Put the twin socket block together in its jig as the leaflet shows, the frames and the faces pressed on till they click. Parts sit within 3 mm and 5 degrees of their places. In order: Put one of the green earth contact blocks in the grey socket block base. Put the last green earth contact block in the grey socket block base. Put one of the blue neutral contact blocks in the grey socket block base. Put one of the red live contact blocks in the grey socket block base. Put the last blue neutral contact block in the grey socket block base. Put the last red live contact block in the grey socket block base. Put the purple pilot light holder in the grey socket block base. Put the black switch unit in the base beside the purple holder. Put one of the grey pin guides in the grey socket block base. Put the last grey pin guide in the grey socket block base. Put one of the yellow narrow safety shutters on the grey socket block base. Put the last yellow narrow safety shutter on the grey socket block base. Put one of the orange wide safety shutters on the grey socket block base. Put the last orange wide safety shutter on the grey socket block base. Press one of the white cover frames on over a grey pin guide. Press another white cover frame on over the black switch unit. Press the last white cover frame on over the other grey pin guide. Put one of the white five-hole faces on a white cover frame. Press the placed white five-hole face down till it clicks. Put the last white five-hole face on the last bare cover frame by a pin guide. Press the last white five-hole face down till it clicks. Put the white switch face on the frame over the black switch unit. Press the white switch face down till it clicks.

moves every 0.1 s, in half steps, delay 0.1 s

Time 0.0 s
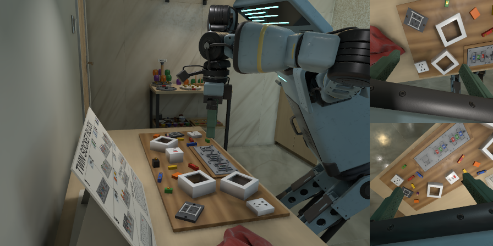C516 R527536526501600500484500401110e552497597 L515560438499600500515500599110e580508396

hold
B501500505
B504501519
B508502536
B512503551
B514504560
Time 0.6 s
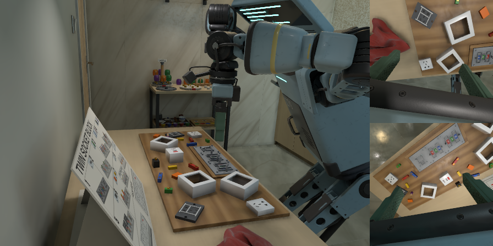C516 R526536518501600500492500400110e547497592 L520560429499600500508500600110e586508393

B514504563
B513503559
B511503550
B508502536
B504501518
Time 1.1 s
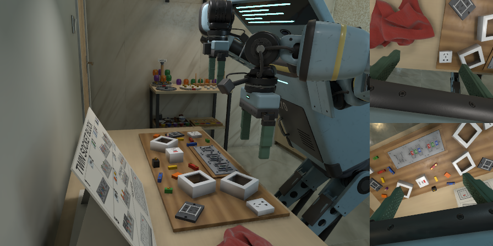C516 R523536494501600501514501401110e528497570 L537560406499600500486500599110e610508384

hold
hold
hold
hold
hold
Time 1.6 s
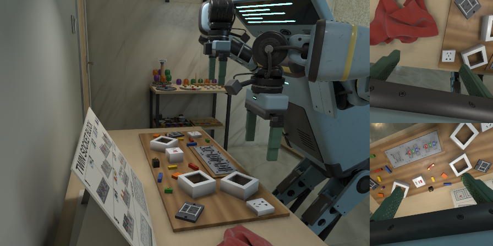C516 R524536492501600501515501401110e525497567 L539560404499600500484500599110e614508383

hold
L501500498
L503502497500498500500
L505504493502496501500
L508506491502494501500e512506498
L509508489502494501500e516504498
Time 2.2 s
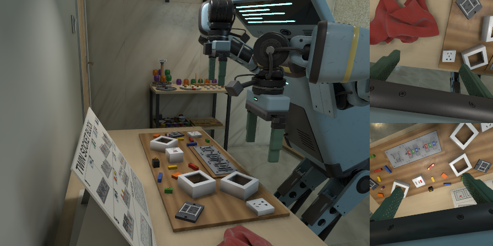C516 R524536492501600501515500401110e525497567 L539561403499600501483499599110e614509383

L511508489502494501500e514510497
L511512489504492502500e515516496
L512516488504490502500e519518495
L514518488504490500500e515520496
L515520491506492501500e519524495
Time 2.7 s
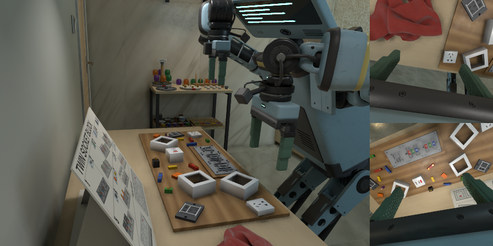C516 R524536492501600501515500401110e525497567 L542564400498600503476496597110e619513382

L511522494506492501500e518528494
L510526498506490501500e518530494
L509528499508490501500e510534496
L507528505508492501500e510536496
L504532510509494499500
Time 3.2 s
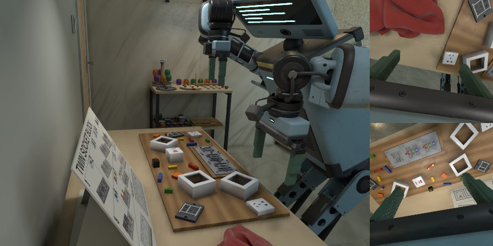C516 R524536492501600501515500401110e525497567 L546570399496599510467490594110e623521380

L500534515511496500500e502542496
L497534523511498500500e497542497
L493532527509498499500e491544496
L488534532509500499500e486542496
L484530539508502501500e478538500
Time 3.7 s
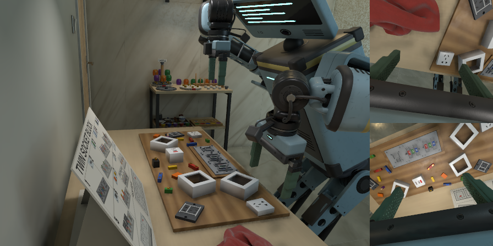C516 R524536492501600501515501401110e525497567 L545580404496598519463481591110e623532380

L481528544508504501500e476538501
L480526548507506499500e467532501
L479522550504508500500e462528503
L476516551504510502500e459524504
L477516553503510499500e456522505
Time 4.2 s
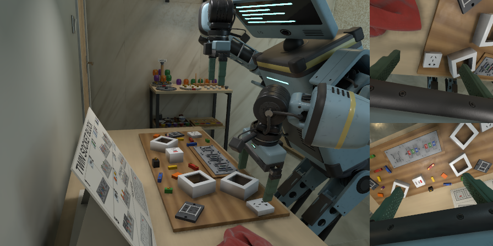C516 R524536492501600501515501401110e525497567 L540587416497597526468475591110e615542380

L477512553500512500500e454516506
L478508552499512502500e454504506
L479506550497512501500e451500507
L480502546496514500500e450496509
L482500542493514501500e452492510
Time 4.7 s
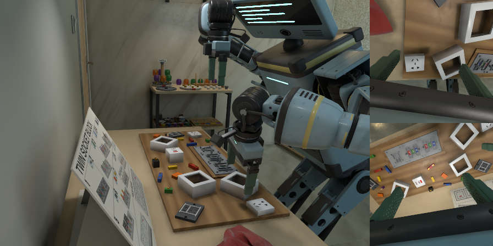C516 R524536492501600501515501401110e525497567 L534590431500597526478475594110e602545382

L484500539491512501500e455486509
L485500535491512501500e457484510
L487498529490510502500e460482511
L489496526488510502500e463478510
L491496522488510502500e465476511
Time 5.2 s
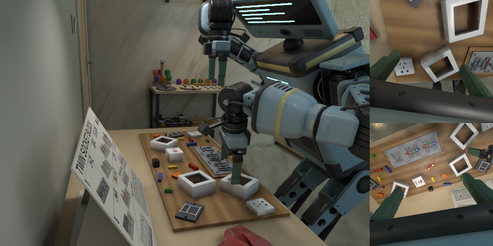C516 R524536492501600501515501401110e525497567 L529590441501598517490483598110e589542385

L491496516490508502500e471478512
L493496512490506502500e476476509
L493496510490506502500e476476511
L495496507491506501500e482480507
L496496505491504501500e483482508
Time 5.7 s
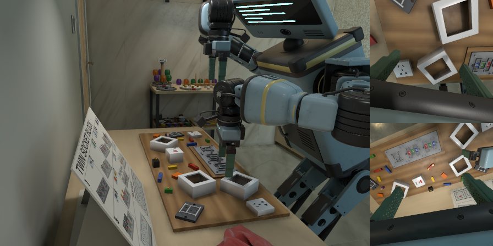C516 R524536492501600501515501401110e525497567 L527589446501600507498493600110e581535388

L497498503493504501500
L497498503493504501500e490486504
L498500499
hold
hold
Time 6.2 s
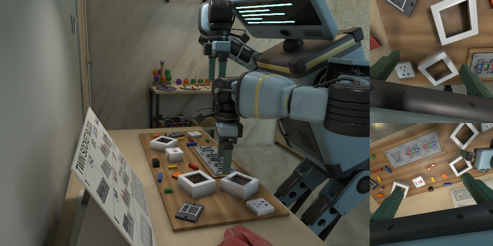C516 R524536492501600501515501401110e525498567 L526589446500600500501500600110e578531389

L500500500
hold
hold
R500508511500504500460 L486502503498500499460
R501518522500508500460 L470504505498500499460
R501534544500514500460 L443506506500500500460e465498520
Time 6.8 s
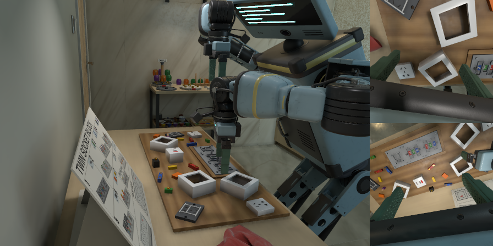C516 R524537493500600501513501401101e525498568 L524589447500600500501500600103e577531390

R503548560500522500460 L421510507499500502460e448496534
R503558575500532500460 L405514509499500502460e441502542
R502564581500538500460 L396518510500500500460e434510552
R503566584501542498472 L398526509500500500470e437512556
R504564582501544498500 L407532508
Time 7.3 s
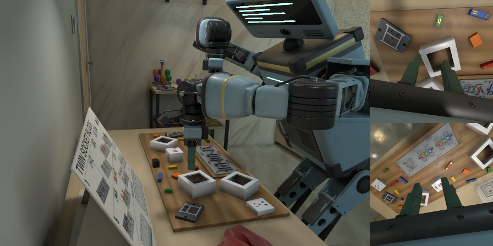C516 R525552512500600501486501401029e520502586 L500592449500600500501500600031e562532400

R504564582500546500500 L432542506
R505566585500548500500 L459544504
R505566585500550500500e512524583 L480536500
R503566584500550500500e517524581 L492522499
R503564584500548500500 L500512500
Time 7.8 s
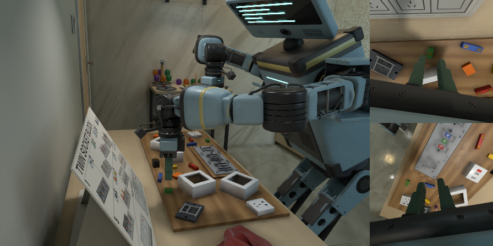C516 R526570535501600500443501418023e521509610 L487603450500600499501501600023e552537411

R505566585501548498500
R503568584501546498500 L500500500
R502568581502542501500
R504572571502538501500e532534562
R505574561500534500500
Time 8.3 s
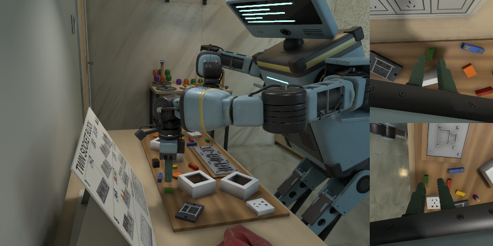C516 R527589558501600500414501450023e529520632 L487604450500600499501501600023e552538411

R502564542500526500500
R501552524502518501500
R500538511502510501500
R500524504500506500500
R500510500
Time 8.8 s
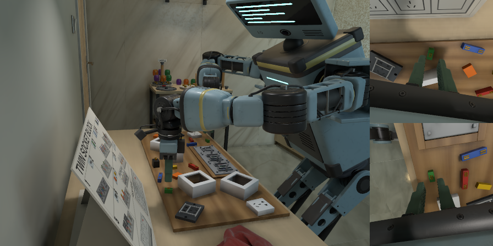C516 R528604566501600501406501467023e533529640 L487603449500600500501500600023e552538411

hold
hold
L501512498
L501524498
L501534498502498501500
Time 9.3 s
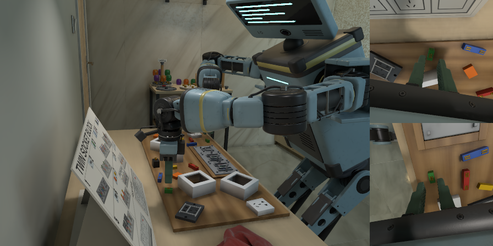C516 R528604566501600500405501468023e533529640 L487605449500600499501501600023e552539411

L501536498
L501528498e499508502
L500518500e499500502
hold
hold
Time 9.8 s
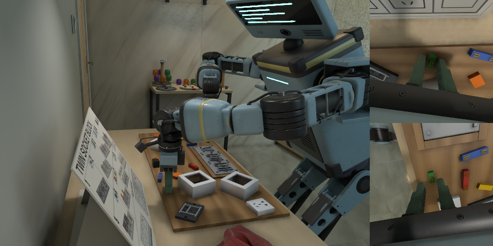C516 R528604566501600500405501467023e533529640 L487613449499600500500500600023e553542411

hold
L500500500500500500486
hold
hold
L500500500500500500496
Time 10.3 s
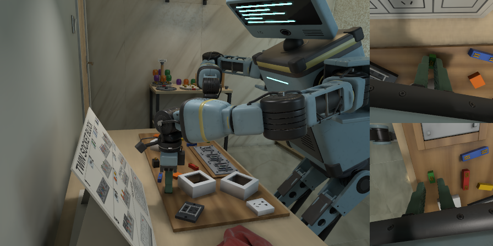C516 R528604566501600500405501467023e533529640 L487613449499600500500500600011e553542411

hold
L500500500500500500496
L500500500500500500504
hold
L500494500
L500482500
L508464508500498500500
L519446517500496500500
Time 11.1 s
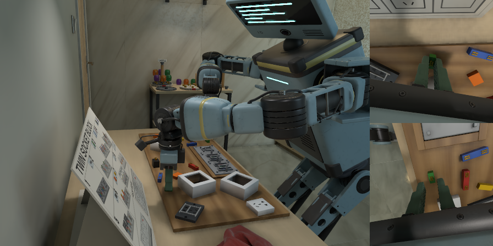C516 R528604566501600500405501467023e533529640 L487610449499600500500500600011e553541411

L538446534500494500500
L558460553498490499500
L570478565498488499500e505484493
L576490567501488498500e504490495
L578498568501488498500e500498500
